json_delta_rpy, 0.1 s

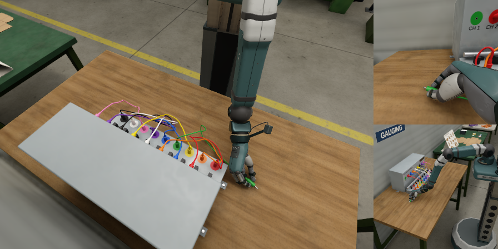R 693 270 833, 28 65 -71, 92 -39 0, 2, tips 16 34 125, 16 59 126, 7 44 74. Camera 929 135 1447, -51 -20 -83, -35 94 -1

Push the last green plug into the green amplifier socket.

{"arm": {"position": {"x": 0.8, "y": 0.7, "z": -0.5}, "rotation": {"roll": 0.3, "pitch": -0.2, "yaw": 0.0}, "grip": 0.00, "thumb": {"thumb_x": 0.1, "thumb_y": 1.0, "thumb_z": -0.5}, "middle": {"middle_x": 0.1, "middle_y": 0.0, "middle_z": -0.9}}}
